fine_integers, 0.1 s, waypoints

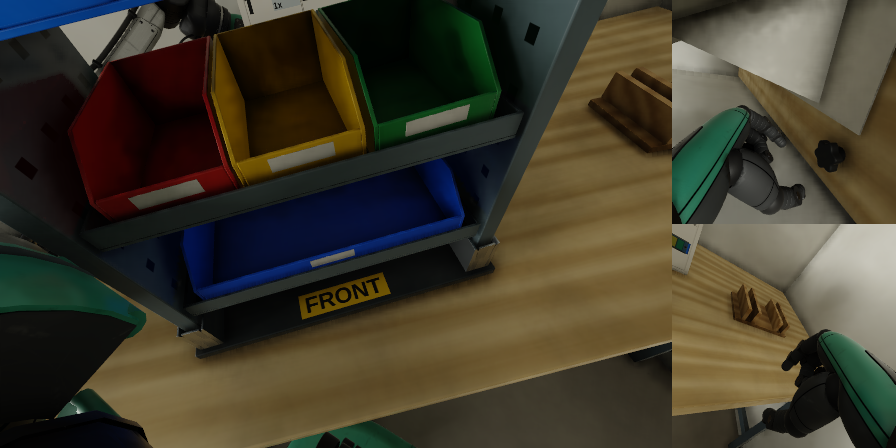R 473 -296 130, 33 5 -94, 93 13 34, 33, tips 15 14 125, 15 80 125, 6 43 74, -10 40 66, -21 39 60. L 663 480 74, 54 19 -82, -33 95 0, 32, tips 15 -14 124, 15 -79 125, 7 -43 74, -10 -40 66, -21 -39 60. Base. Head 30 38. Camera 196 43 352, 48 39 -78, 48 -87 -14
47299,-29572,12988,19027,21767,3782,3269,1502,1386,12477,1506,7971,12542,570,4339,7432,-975,4024,6588,-2110,3950,5965,66321,47964,7391,-4174,25042,1341,3232,1491,-1402,12440,1468,-7923,12540,654,-4347,7419,-974,-4018,6605,-2099,-3880,5976,0,0,0,5239,6616

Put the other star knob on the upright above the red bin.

47313,-29591,12982,19029,21768,3781,3288,1391,1286,12417,1552,7968,12478,669,4374,7310,-982,4022,6567,-2083,3953,5975,65372,47982,5834,-5772,24801,1951,3198,1498,-1440,12367,1462,-7940,12541,633,-4348,7431,-969,-4058,6599,-2073,-3881,5885,27,24,-11,5217,6616
